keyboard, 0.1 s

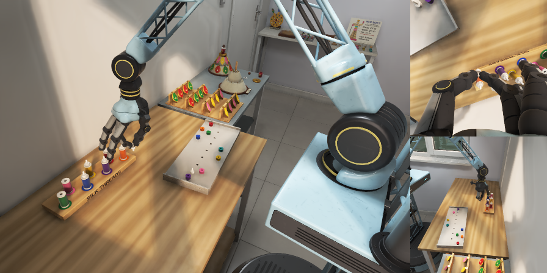R -221 574 748, -5 100 -5, -77 -7 -64, 0, tips 0 -13 175, 30 94 177, 0 10 178, -30 96 176. Camera 713, 4 58 81, 100 -6 0

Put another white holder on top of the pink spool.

> a18 s13 x1
